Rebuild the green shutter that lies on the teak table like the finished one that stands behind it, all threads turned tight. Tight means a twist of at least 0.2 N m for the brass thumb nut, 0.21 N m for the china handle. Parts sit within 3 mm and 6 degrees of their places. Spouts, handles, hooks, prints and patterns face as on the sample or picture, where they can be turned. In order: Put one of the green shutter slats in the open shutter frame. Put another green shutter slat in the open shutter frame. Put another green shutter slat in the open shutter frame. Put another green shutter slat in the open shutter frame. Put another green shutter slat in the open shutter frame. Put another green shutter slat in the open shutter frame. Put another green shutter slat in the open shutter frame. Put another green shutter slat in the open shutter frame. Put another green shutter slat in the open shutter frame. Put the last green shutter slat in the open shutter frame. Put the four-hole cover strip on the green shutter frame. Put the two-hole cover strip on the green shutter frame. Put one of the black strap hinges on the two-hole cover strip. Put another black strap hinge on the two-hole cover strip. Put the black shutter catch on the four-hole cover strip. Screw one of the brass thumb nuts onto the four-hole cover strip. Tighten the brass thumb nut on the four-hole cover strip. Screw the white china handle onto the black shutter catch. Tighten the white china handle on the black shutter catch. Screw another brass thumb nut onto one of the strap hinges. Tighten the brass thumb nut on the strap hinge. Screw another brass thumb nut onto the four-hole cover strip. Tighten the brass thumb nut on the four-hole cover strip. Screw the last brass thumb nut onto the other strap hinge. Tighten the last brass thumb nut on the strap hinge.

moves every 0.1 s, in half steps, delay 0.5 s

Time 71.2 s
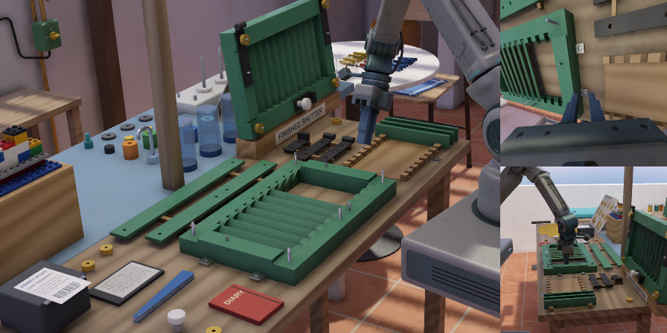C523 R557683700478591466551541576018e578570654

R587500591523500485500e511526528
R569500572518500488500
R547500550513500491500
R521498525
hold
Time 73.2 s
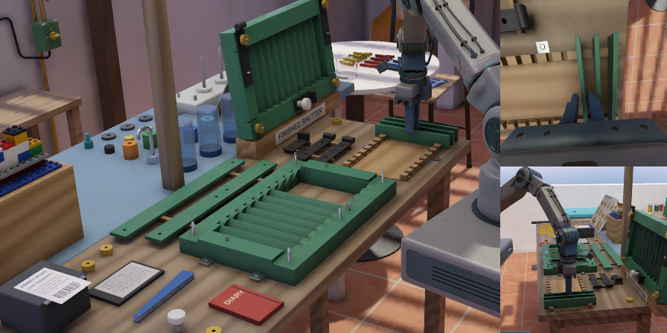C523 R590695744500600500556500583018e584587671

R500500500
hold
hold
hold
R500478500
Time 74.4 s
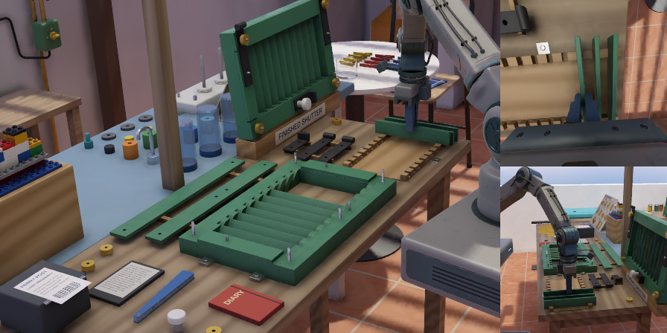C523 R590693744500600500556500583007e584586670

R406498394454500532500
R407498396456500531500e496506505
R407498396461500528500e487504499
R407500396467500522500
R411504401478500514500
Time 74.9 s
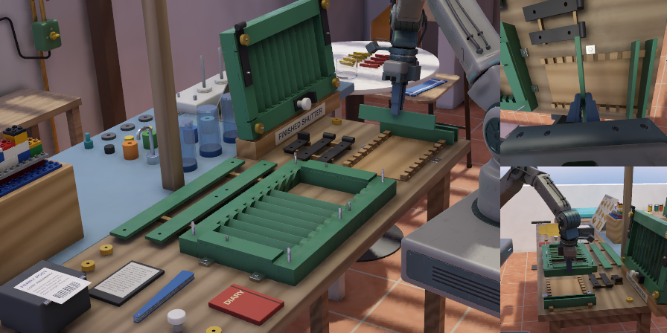C523 R576678728485596477554528580007e585578665

R413506404487500509500
R418514408
R427522414497498499500
R441530429498496497500
R455538443498494497500e462512489
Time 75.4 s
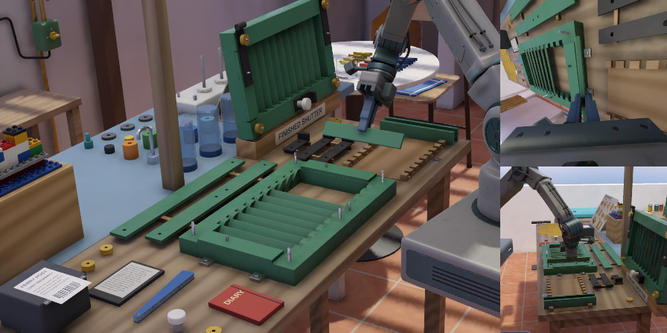C523 R552678701463576446542566563007e583578664

R469538460498496497500
R479530471498496497500
R489518483
hold
hold
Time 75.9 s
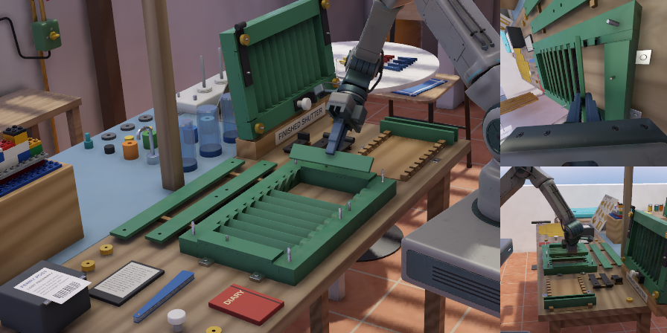C523 R532682678462571440540571559007e576575657

hold
hold
R497506495
R492512491
R488516489500502500500
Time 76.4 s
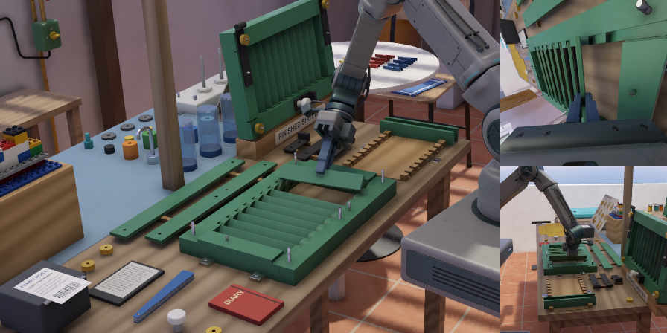C523 R527689671466571438539571559007e570578657

R490516488501504502500
R491520482502506503500
R488524479503506505500
R486528476502506503500
R485528477
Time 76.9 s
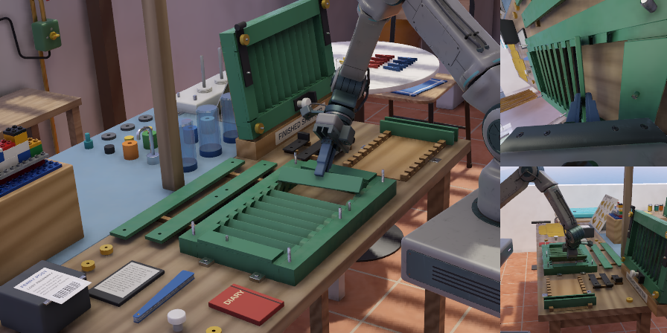C523 R526690670466571438539571559007e570578657

R490518485
R497506495500500500500
hold
hold
R500500500500500500511
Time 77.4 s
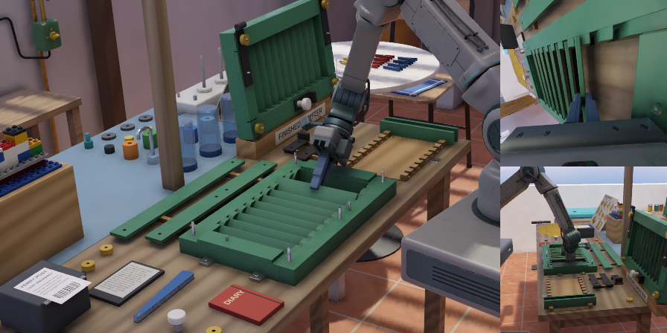C523 R523696665461571441540571558007e569579657

hold
hold
hold
hold
hold
R509484513
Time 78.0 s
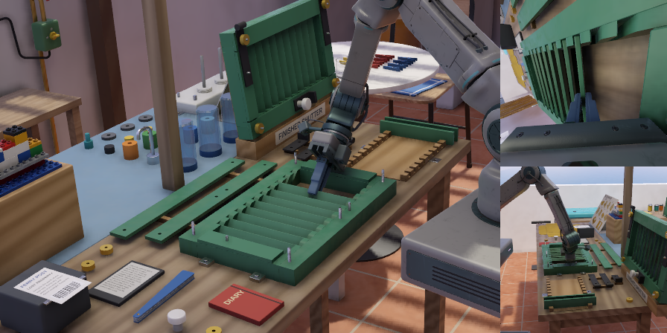C523 R522698663460571441540571558012e568580658

R517466525
R523442531
R526430533502500499500
R548440555510500493500
R574462580518500488500e522474486
R590484596523500485500
R593498601525500484500
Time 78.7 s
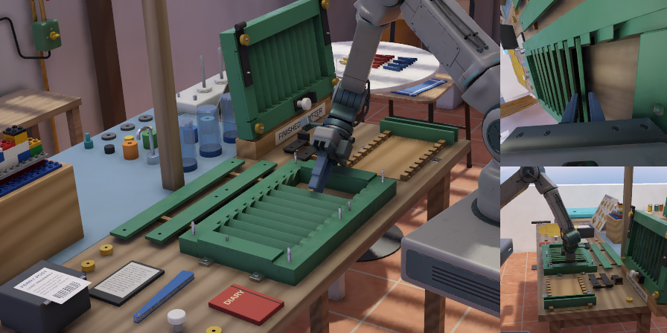C523 R524694666460571441540571558018e570579657

R596504602524500482500
R596504602524500482500
R596502602524498482500
R596502602525498483500e510514519
R597502604527500482500
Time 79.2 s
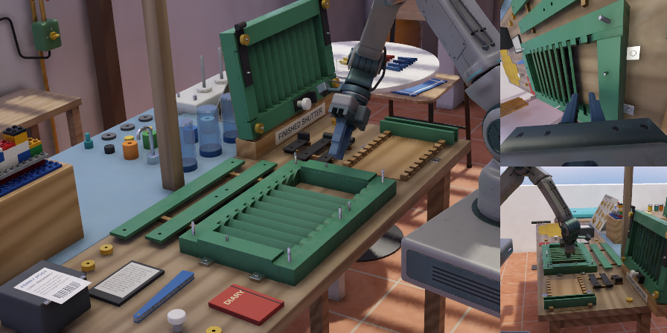C523 R539682682466579450545561566018e576571654

R594502603527500482500
R594500603525500483500
R596500602525500483500
R594500599524500482500
R585500593523500485500
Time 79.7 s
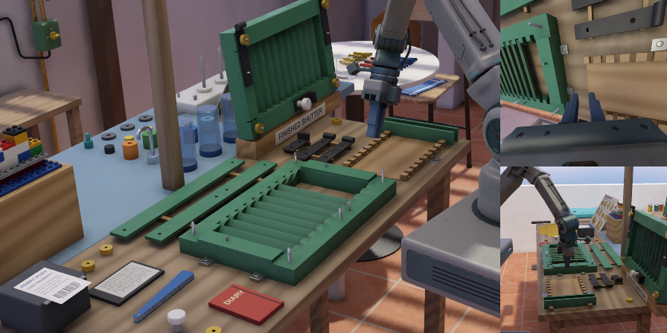C523 R563683709479592468552538577018e581573659

R566500571518500488500e510526522
R545500547513500491500
R520500523
hold
R500500500
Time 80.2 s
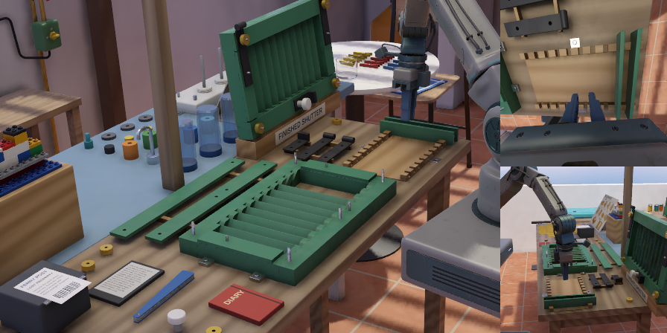C523 R588683736493599490555512583018e586579666

hold
hold
R500500500
R497508502
R492524506
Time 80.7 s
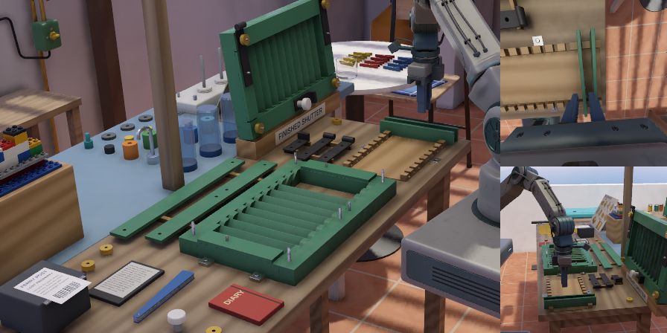C523 R598683748500600499556501583018e588583670

R485542510
R482554512
R483552511
R490544507
R495528503
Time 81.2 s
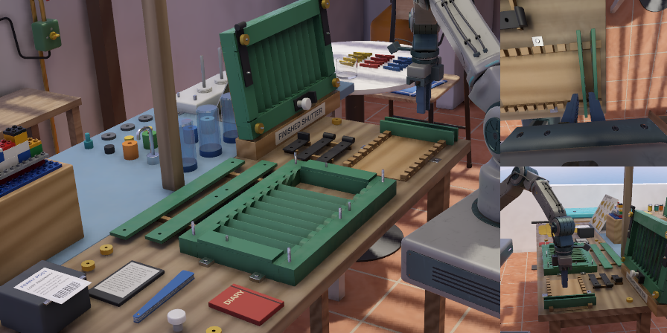C523 R598684748500600500555500583018e588584670

hold
hold
hold
R500500500500500500482
hold
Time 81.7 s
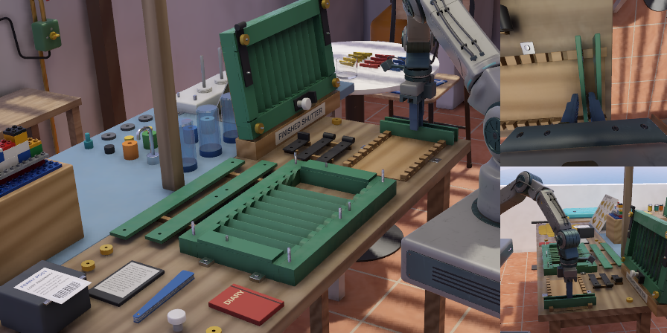C523 R594696750500600499556501583018e586591675

hold
hold
hold
hold
R500480500
